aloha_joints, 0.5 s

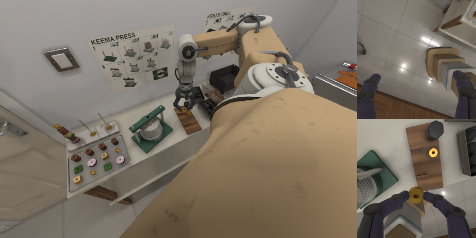R joints 96 77 -108 113 -78 -4 -97, 285 -463 162, 0 0 -100, -74 -67 0, 21, tips 0 -20 145, 0 18 145. L joints -24 140 16 110 -56 36 -130, 346 417 345, 0 0 -100, 0 -100 0, 126, tips 0 75 146, 0 -74 147. Torso joints 648. Base. Head -56 52. Camera 57 -64 661, 34 -51 -79, -83 -56 0
[-0.413, 2.452, 0.286, 1.918, -0.981, 0.628, -2.276, 1.00, 0.000, 0.075, 0.146, 0.000, -0.074, 0.147, 1.673, 1.343, -1.884, 1.978, -1.364, -0.068, -1.684, 0.17, 0.000, -0.020, 0.145, 0.000, 0.018, 0.145, 0.648, 0.000, 0.000, 0.000, -0.980, 0.903]

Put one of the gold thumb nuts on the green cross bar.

[-0.405, 2.451, 0.283, 1.923, -0.981, 0.630, -2.275, 1.00, 0.000, 0.075, 0.146, 0.000, -0.074, 0.147, 2.002, 0.934, -2.158, 1.753, -1.298, 0.200, -2.419, 0.05, 0.000, 0.000, 0.136, 0.000, -0.010, 0.132, 0.647, 0.000, 0.000, 0.000, -0.979, 0.903]
